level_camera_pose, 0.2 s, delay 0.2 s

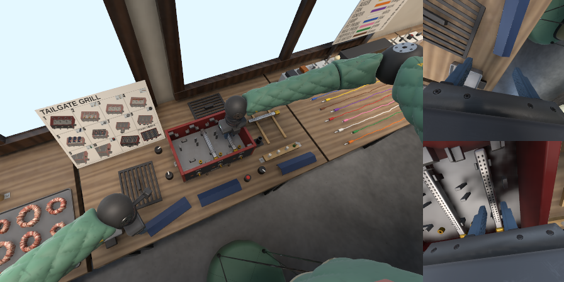R 119 808 460, 0 100 0, 91 0 40, 28. L -229 774 85, 0 100 0, 60 0 -80, 80. Base. Camera 905, 4 88 47, 100 -4 0
R530702365500600500591500540028 L443693271500600500560500420080 B500500500

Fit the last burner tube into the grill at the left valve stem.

R535684369500600500585500553042
